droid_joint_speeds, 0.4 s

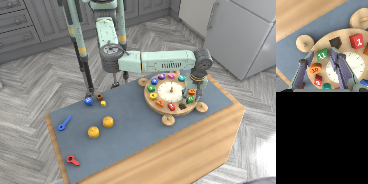R joints 23 92 -88 87 -88 92 92, 758 201 55, 0 0 -100, -46 -89 0, 51. Torso joints 577. Base. Camera 1205 -324 838, -58 31 -75, 47 88 0

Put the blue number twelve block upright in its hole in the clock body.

[0.24, 0.11, 0.11, 0.25, 0.13, 0.10, 0.18, 0.58, 0.000, 0.000, 0.000, 0.000]
